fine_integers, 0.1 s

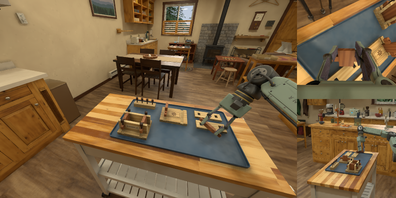R 622 -182 1010, -21 48 -85, 59 76 29, 49. Base. Camera 243 18 1365, 82 17 -55, 20 -98 0
62191,-18167,101029,-7893,-26083,-5931,4915,0,0,0

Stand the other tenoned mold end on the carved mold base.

66150,-15099,102329,-9842,-23400,-7656,4443,-4,-4,0
